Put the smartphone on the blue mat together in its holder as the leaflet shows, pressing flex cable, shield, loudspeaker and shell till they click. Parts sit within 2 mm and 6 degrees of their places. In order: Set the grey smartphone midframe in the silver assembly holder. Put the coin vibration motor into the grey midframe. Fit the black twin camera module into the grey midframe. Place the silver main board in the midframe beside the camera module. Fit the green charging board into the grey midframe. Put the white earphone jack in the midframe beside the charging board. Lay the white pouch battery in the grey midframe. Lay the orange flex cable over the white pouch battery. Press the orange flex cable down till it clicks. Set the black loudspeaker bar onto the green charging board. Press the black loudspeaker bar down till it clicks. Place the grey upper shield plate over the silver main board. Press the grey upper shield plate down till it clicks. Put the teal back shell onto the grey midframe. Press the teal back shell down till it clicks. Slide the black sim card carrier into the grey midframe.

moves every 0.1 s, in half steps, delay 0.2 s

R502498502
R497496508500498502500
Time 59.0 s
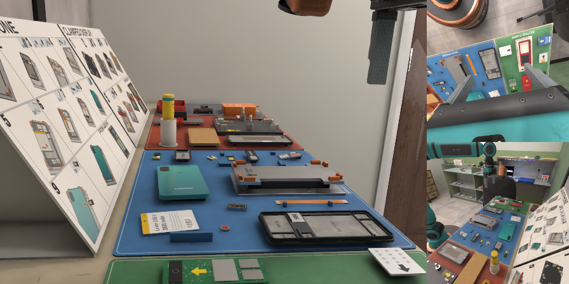C515 R548514345500600500508500400110

R489494517498494506500
R474488532497488514500
R462484547498482520500
R447480564496476528500
R436478575493470533500
R434476577491470535500
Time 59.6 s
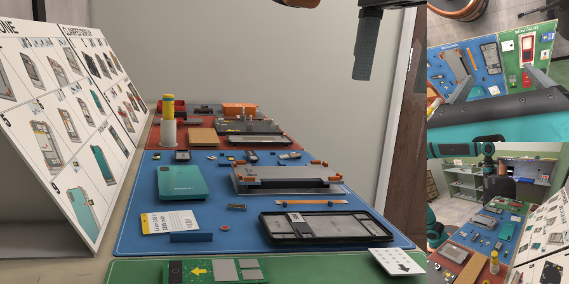C515 R543512351492600498516500401110

R439478571490472531500
R452484556494478525500
R467486541495486518500
R482492524497492512500
R493498511
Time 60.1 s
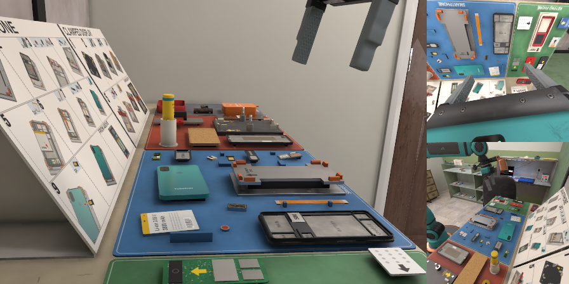C515 R530508365473596489535500406110

hold
hold
hold
hold
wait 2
R504496502
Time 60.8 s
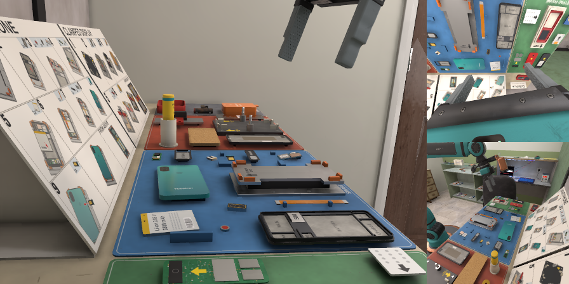C515 R528508367468594487538500408110

hold
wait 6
R504512498500504500473
R505530492500508500500
R511558481500514500500
R514582473500520500500
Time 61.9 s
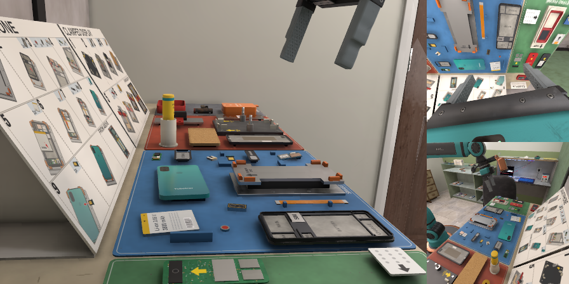C515 R528509367468594487537500407095

R515604465500524502500
R517618463498528502500
R517624463498526502500
R516620469498524500500
R512612475500518500500
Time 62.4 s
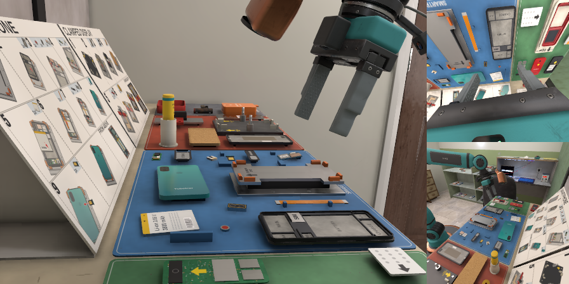C515 R531530360466594493521500402083

R511602483500514500500
R507580491
R504554498
R502528500
R502514502
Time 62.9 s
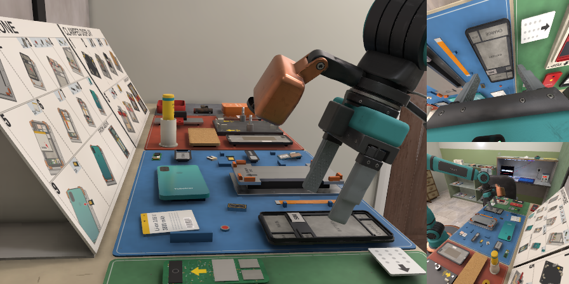C515 R533553356465594497509500400083

hold
hold
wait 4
R502512500
R502522500
R502524500
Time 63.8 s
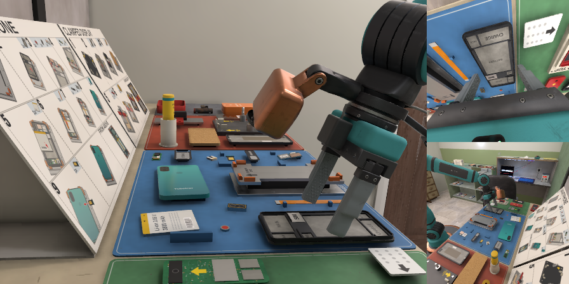C515 R533556356465594497509500400083

R502514502
hold
hold
R502498500
hold
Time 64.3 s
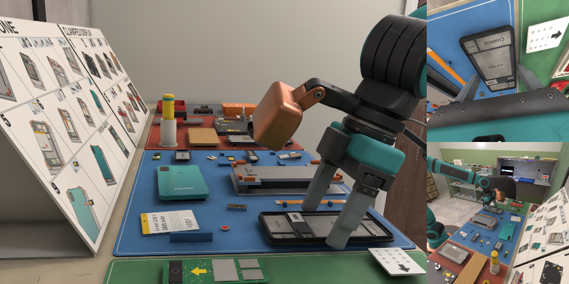C515 R533560356465594497509500400083

hold
R502498502500500500490
hold
hold
hold
R502498502500500500496
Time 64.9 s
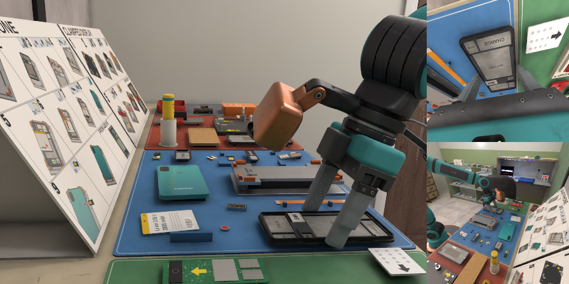C515 R533560355465594497509500400077

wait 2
R502480502
R500462504
R499440516
R497432534
R493442569
R490462601
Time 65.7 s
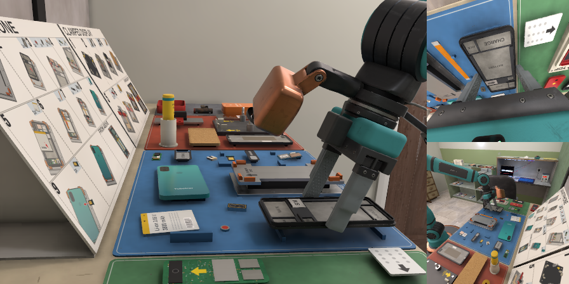C515 R533554357465594497509500400077

R488480623
R486490631
R486498631
R488504623
R490514599
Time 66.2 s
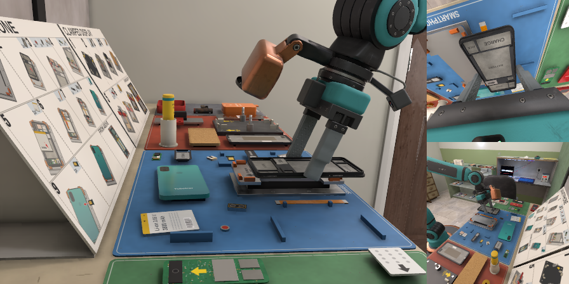C515 R530547380465594496510499400077

R494522571
R497526538
R499524518
R500518506
R502510500
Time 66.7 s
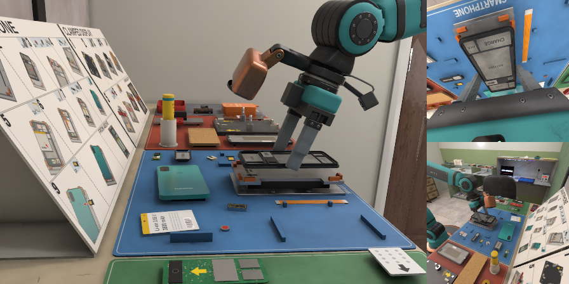C515 R528551397465594497509500400077

hold
hold
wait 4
R502500502
hold
R502504502
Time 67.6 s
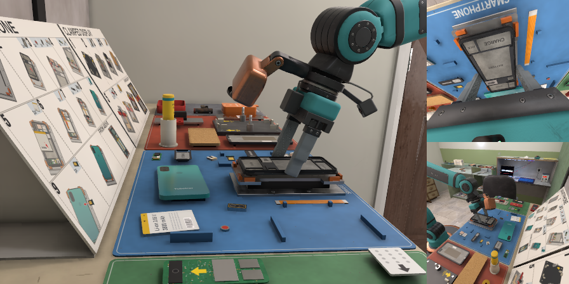C515 R528554397465594497509500400077

R502506500
R502508500
R502508500
hold
hold
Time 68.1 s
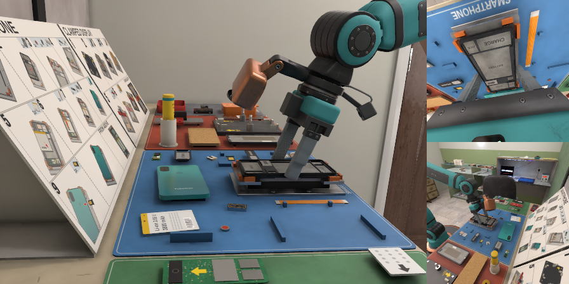C515 R528555398465594497509500400077

R502500502
hold
hold
R502500500500500500510
R502500500500500500506
hold
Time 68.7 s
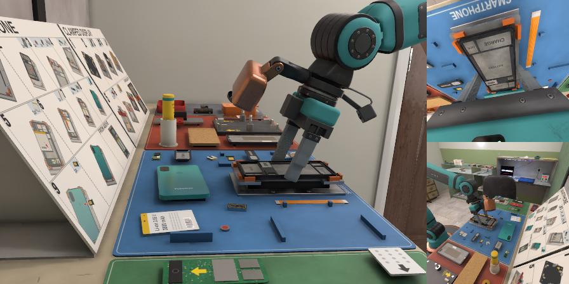C515 R528556398464593497509500400077

hold
hold
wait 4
R502480500
R498464498
R486450479500496500500
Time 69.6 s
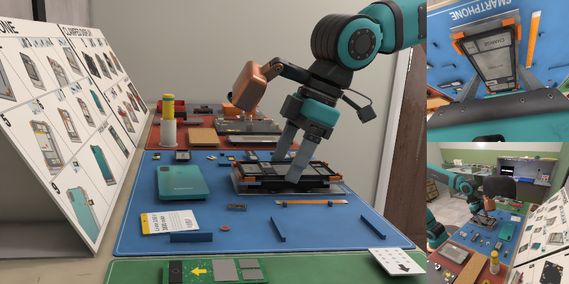C515 R528556398465593497509500400083

R470450454500492500460
R452464424500486500460
R438480403500482502460
R429492389498480502472
R427496385498480502500
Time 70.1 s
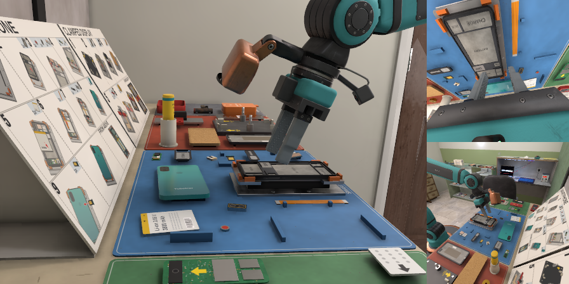C515 R522547389465593495515500401043

R427502385498480502500
R429510389498480502500
R440526404498482502500
R452542424498486502500
R472546454
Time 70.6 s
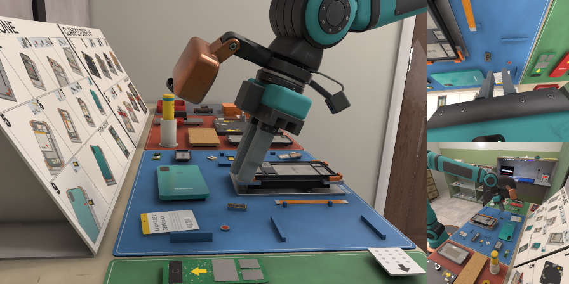C515 R505548364465593490530501404018

R486542479498496500500
R498526494
R500514500
R502504502
hold
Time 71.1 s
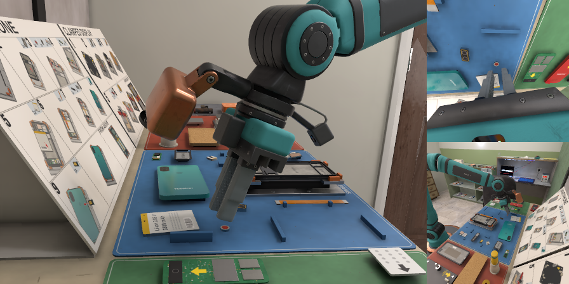C515 R500557355465593487534500406018

hold
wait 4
R502510502
R502522502
R502522502
R500512500
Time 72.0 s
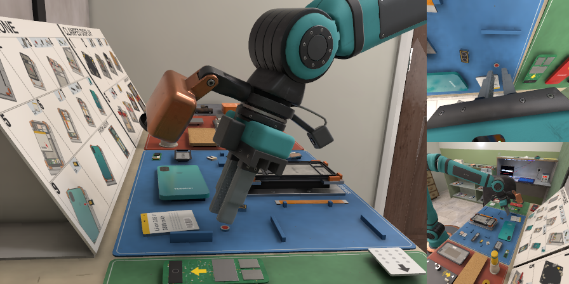C515 R500558356465593487535500406018

hold
R502500502
hold
hold
hold
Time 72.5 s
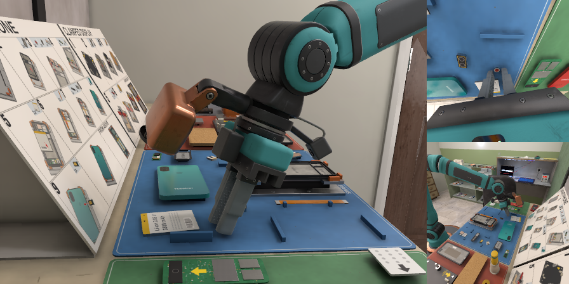C515 R500561355465593487535500406018

R502498502500500500492
hold
hold
R502496500500500500497
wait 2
R500498502
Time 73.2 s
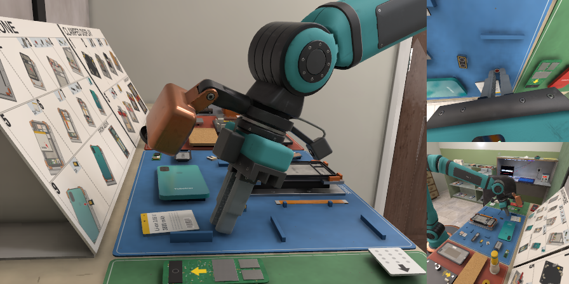C515 R500561355466593487535500406011

hold
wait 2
R502480502
R502462504
R507438509
R514426523
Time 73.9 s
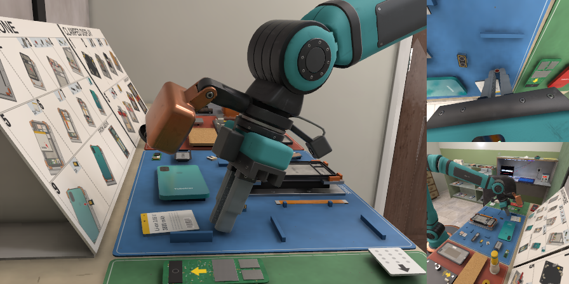C515 R500560355466593487535500406011

R532434552
R548454580
R560474604
R567490613
R567498613
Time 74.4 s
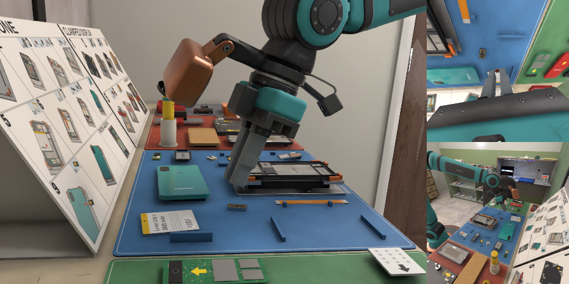C515 R506547365465593487535500406011

R563502607
R551512584
R537522559
R521526532
R509524515
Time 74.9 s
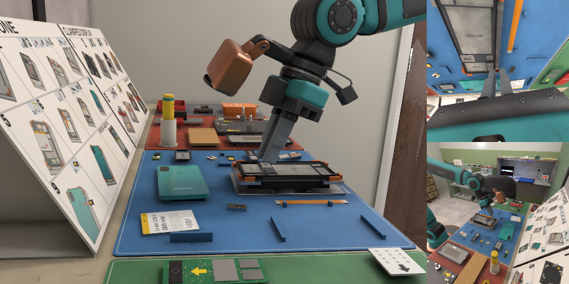C515 R519548388465593487535500406011

R502516504
R502510500
R502504500
hold
hold
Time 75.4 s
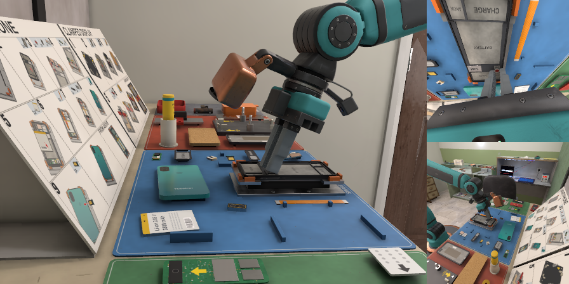C515 R521553390465593487535500406011

hold
hold
hold
R502498500
hold
hold
R502498500500500502506
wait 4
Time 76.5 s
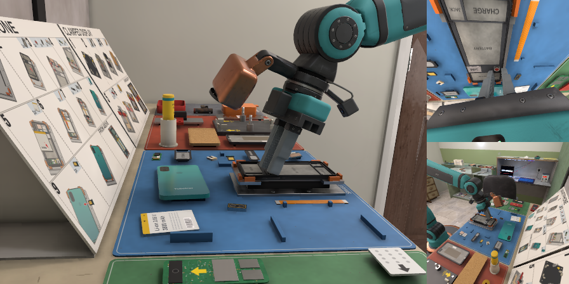C515 R521553390465593487535500406017

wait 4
R502482500
R498468496500502500500
R482464479500516500500
R464476457500532500503
R445488434500548500500
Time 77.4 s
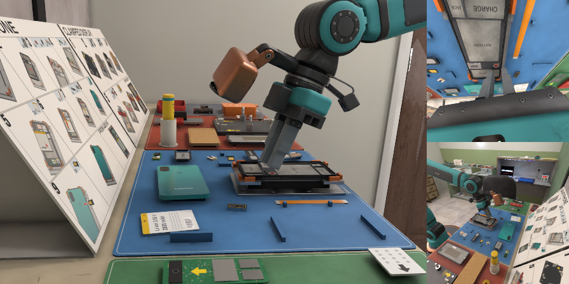C515 R520550390465593488534500406017

R436500423500556500500
R440518427500552500500
R453532440500542500500
R473538462500526500500
R487536483
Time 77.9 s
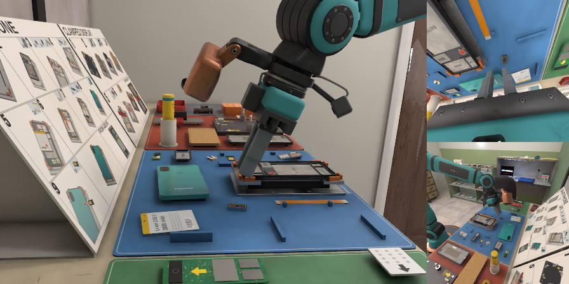C515 R508550376463593501498500400020

R498524496498504502500
R500512502
R502504502
R502500502500500500500
hold
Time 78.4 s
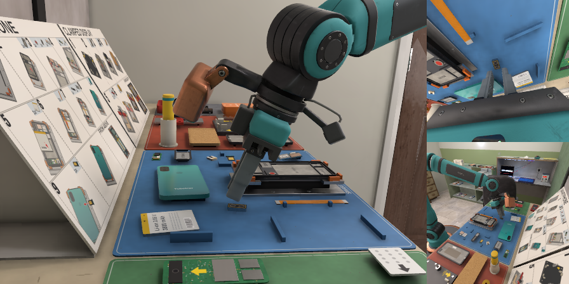C515 R505556372463593504490500401020

hold
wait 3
R502510502
R502522502
R500524502
R500514502
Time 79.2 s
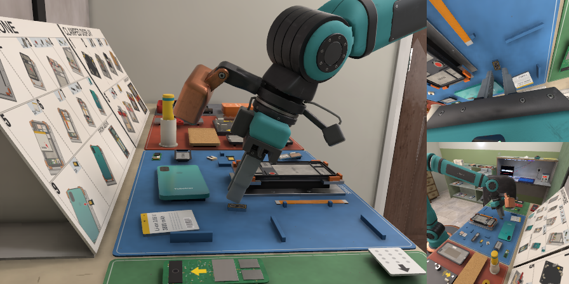C515 R505558372463593504490500401020

hold
hold
hold
R502498500500500500491
hold
hold
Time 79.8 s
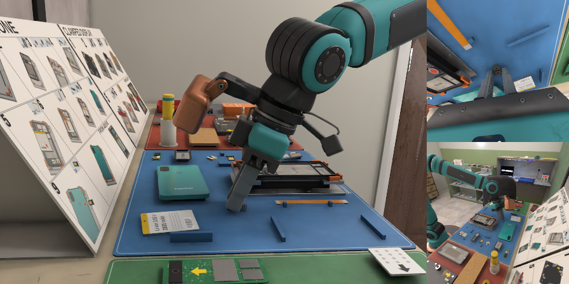C515 R505560372463593504490500401020

hold
R502496502500500500497
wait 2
R502482502
R502464504
R507440515500496500500
R515430533500490500500
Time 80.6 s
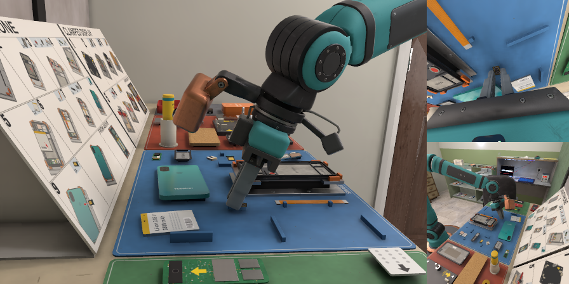C515 R505559372463593504490500401013

R529444562500480500500
R539468585500474502500
R539494585500476502500
R531508568500480502500
R519518539500488500500
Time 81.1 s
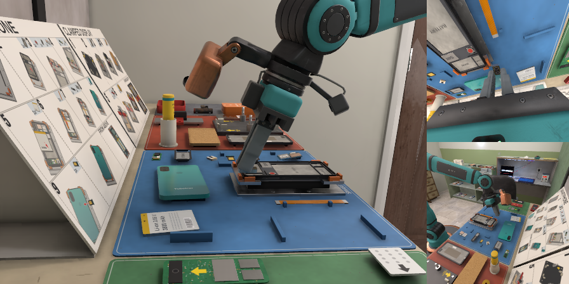C515 R510549383463593500502500400013

R509520517
R502518506
hold
R502504500
hold
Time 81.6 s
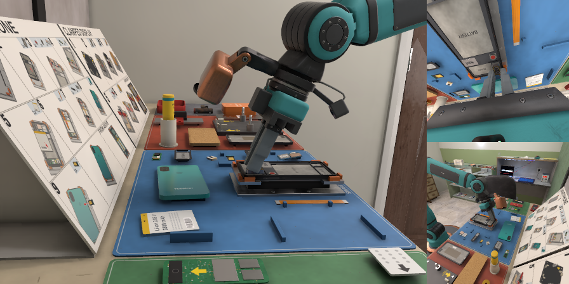C515 R513553390463593497509500400013

hold
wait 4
R502496500500500500506
hold
hold
R502498502
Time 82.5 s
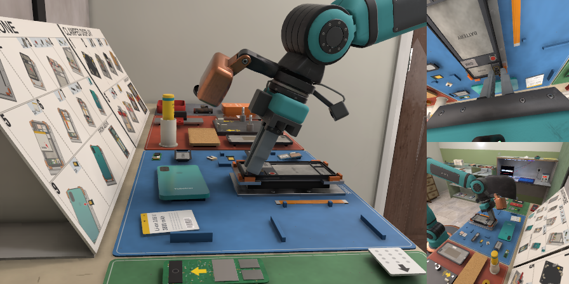C515 R513553390463593497509500400019

hold
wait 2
R500482500
R504466506
R516458531500500496500
R533462560501500492517
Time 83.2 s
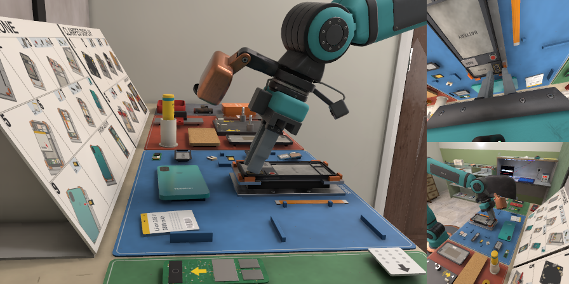C515 R513552390463593497509500400019

R549474590503500488500
R559486610505502488500
R564494619505502486500
R564498623505502486500
R564502621505500484500
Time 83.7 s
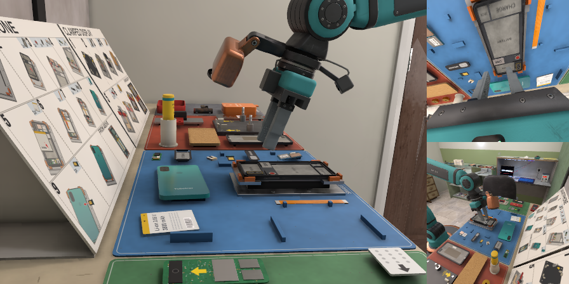C515 R522546406469595498509501400036

R563510617505500486500
R556526602505500488500
R547544583505502490500
R528550550
R514544525504500496500
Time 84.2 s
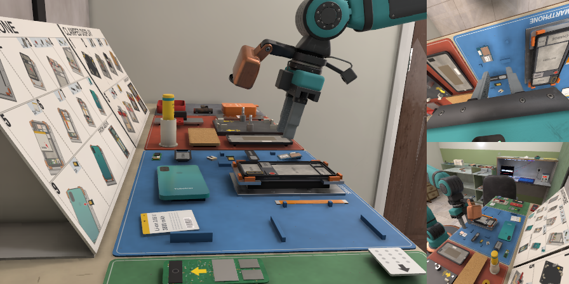C515 R535549431479598501509503400036

R505528508
R502514502
hold
R502500500
hold
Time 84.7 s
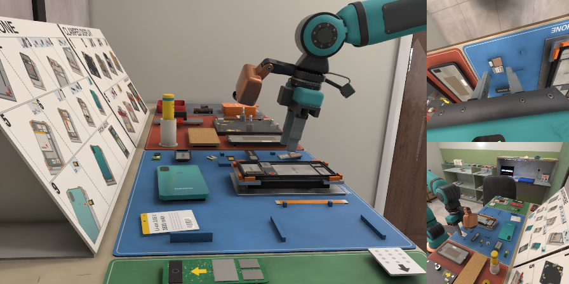C515 R538556436482598502509504400036

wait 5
R502504502494500498500
R502512502490500499500
R500518502
R502518502494500500500
R502512500
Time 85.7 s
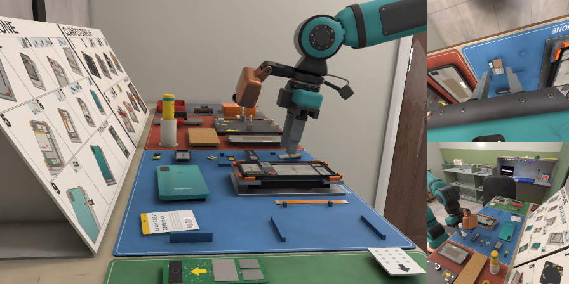C515 R538558436483598499509500400036

R502508500
hold
R502500500
hold
hold
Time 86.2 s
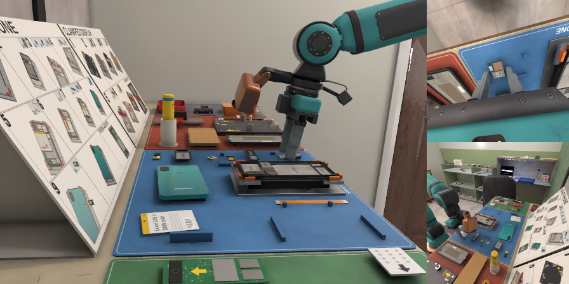C515 R537561436482598497509499400036

R502498500500500500491
hold
hold
hold
R502498500500500500497
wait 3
R502480500
R502460500
R498434494500506502500
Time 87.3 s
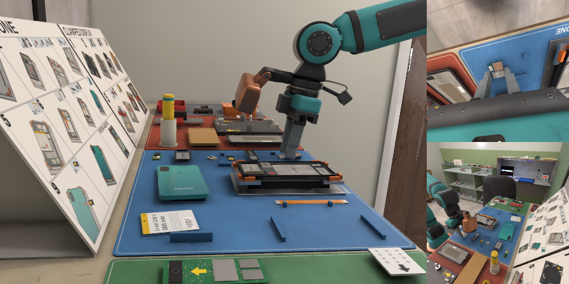C515 R538560436483598497509499400029

R493420487500516502500
R479430466500542504500
R468450446503566508500
R459476433503582510500
R456490429505588510500
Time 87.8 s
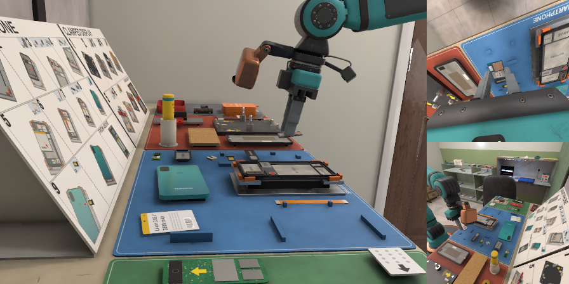C515 R535547433481598500493499400029

R456496429505590510500
R456498427507592509500
R454498425507594509500
R454498423509596509500
R454500425509594507500
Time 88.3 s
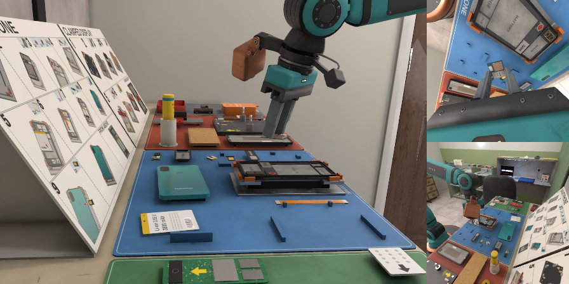C515 R525545417480596519432500427029

R458504429510588505500
R468516444508570503500
R477530462506550502500
R490536481502528500500
R496532494
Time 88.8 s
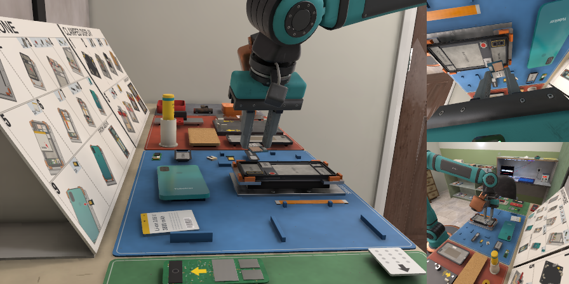C515 R516547402493594535401499483029

R500522500
R502512502
hold
hold
hold
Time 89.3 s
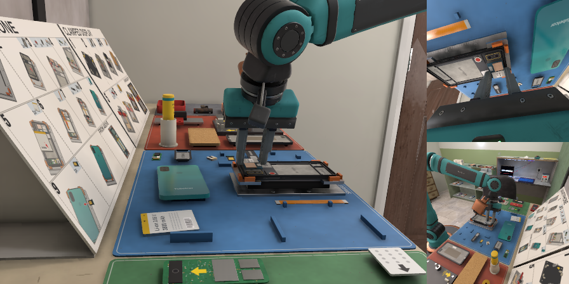C515 R515553400497593535400500491029

hold
hold
hold
R502500500
hold
R500500500
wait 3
